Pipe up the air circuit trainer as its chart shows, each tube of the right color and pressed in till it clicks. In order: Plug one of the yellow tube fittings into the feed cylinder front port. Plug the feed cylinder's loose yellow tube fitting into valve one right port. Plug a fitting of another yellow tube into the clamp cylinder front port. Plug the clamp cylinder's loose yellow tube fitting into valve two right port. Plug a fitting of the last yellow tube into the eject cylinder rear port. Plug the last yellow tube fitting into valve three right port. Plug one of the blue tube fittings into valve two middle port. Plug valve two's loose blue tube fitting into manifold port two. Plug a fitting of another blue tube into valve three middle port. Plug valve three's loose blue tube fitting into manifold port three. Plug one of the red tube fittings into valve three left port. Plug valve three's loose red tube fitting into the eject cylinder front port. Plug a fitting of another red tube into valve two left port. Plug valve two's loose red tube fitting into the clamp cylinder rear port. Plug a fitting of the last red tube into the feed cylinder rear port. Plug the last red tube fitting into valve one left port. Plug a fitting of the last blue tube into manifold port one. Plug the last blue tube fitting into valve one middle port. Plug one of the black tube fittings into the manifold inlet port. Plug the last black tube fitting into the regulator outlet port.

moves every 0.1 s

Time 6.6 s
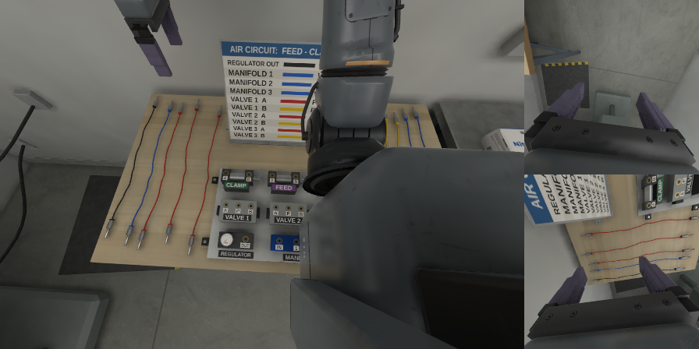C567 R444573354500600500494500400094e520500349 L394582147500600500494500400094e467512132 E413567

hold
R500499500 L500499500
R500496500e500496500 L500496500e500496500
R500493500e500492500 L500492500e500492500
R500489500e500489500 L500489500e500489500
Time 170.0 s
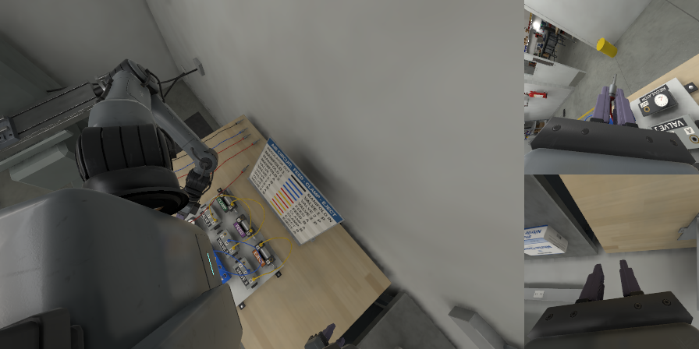C568 R555687185563573526448516584031e451622118 L415684267454556431503579561013e410595353 E568569

L547473472488503477500
L550481471492501475500
L552489472495499473500
L554499471500498471500
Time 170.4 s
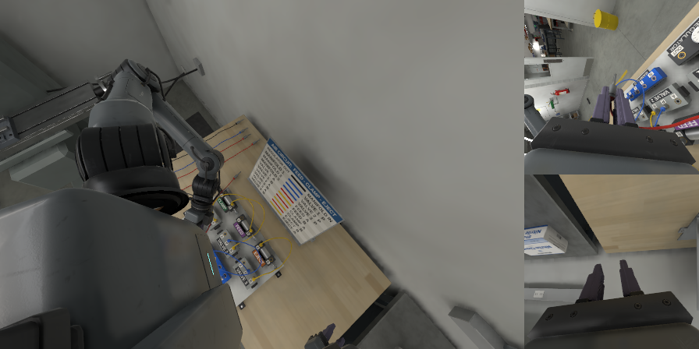C568 R555687185563573526448516584031e451622118 L438677255475562425536577553013e410595353 E568569

L554508469505497470500
L550518469509497469500
L545525471513497470500
L539528474516497473500
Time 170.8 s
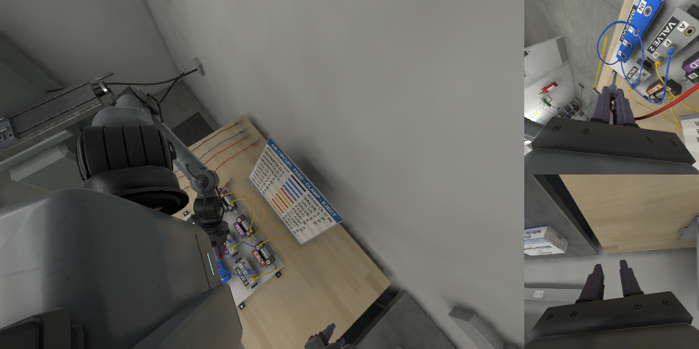C568 R555687185563573526448516584031e451622118 L459685241510576435563546563013e405608343 E568569

L532529477517497476500
L525528481516497479500
L519527484516498482500
L511532489512499488500
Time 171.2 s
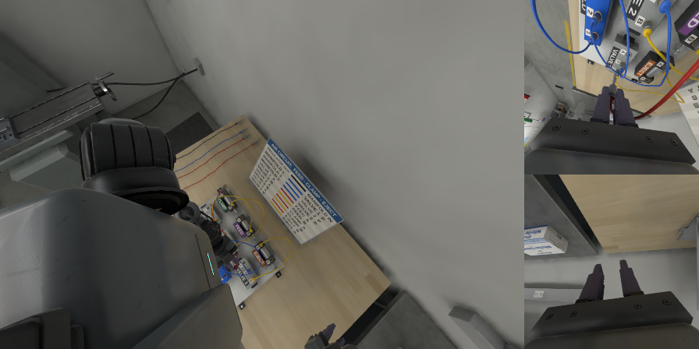C568 R555687185563573526448516584031e451622118 L470696233535581453569511571013e394618323 E568569

L503540495506500495500
L503537504502500499500
L508526511
L510515510
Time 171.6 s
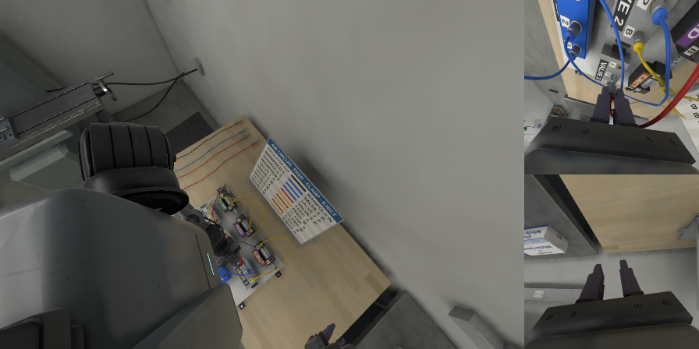C568 R555687185563573526448516584031e451622118 L473710235537582456569507572013e395624317 E568569

L507509503
L503505498
hold
hold
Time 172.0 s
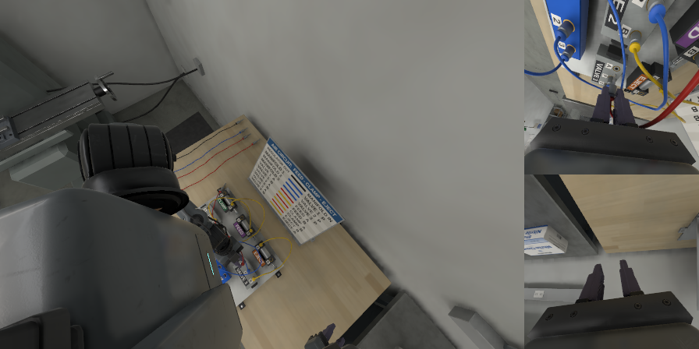C568 R555687185563573526448516584031e451622118 L474712235537582456569507572013e397625316 E568569

hold
hold
L499503499
L499507499
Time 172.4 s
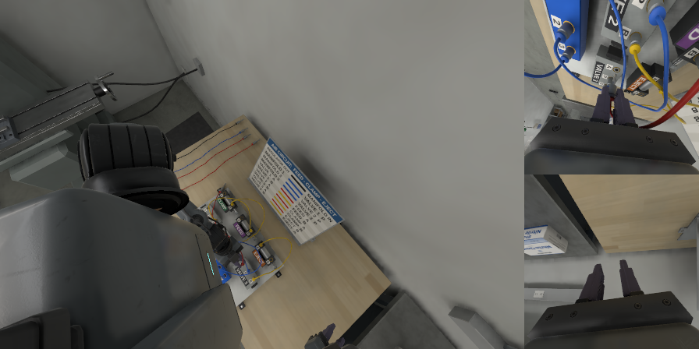C568 R555687185563573526448516584031e451622118 L474713235537582456569507572013e397626316 E568569

L500507499
L500505500
L500506500
L500507500
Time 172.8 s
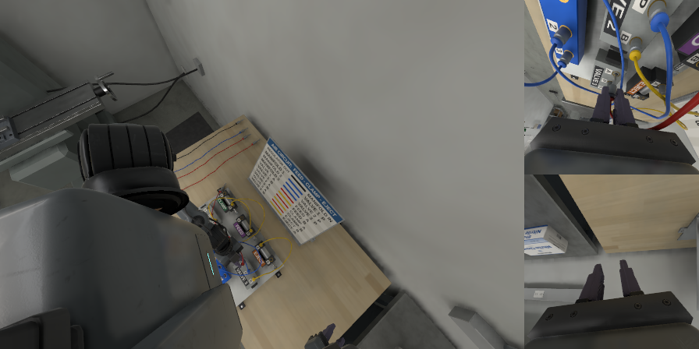C568 R555687185563573526448516584031e451622118 L474715235537582456569507572013e397626315 E568569

L500505500
hold
hold
hold
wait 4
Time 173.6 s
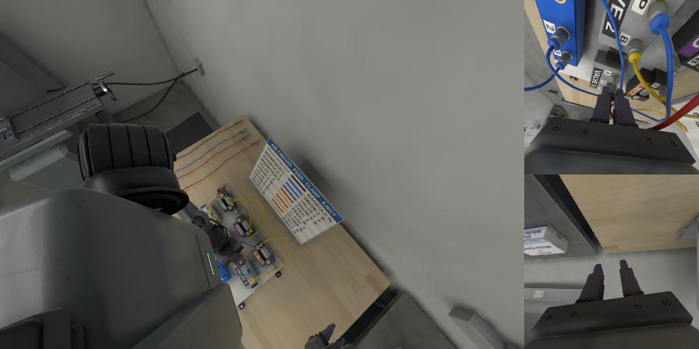C568 R555687185563573526448516584031e451622118 L474716235537582456569507572013e398627315 E568569

L499510500
L499520500
L499523499
L498525500
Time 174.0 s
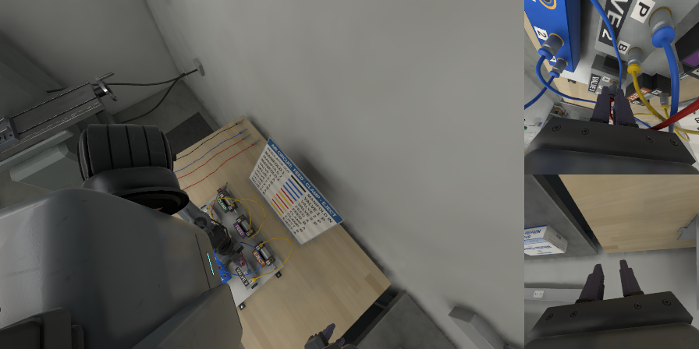C568 R555688185563573526448516584031e451622118 L474722235539580455569507572013e399628313 E568569

L498525500
L498519500
hold
hold
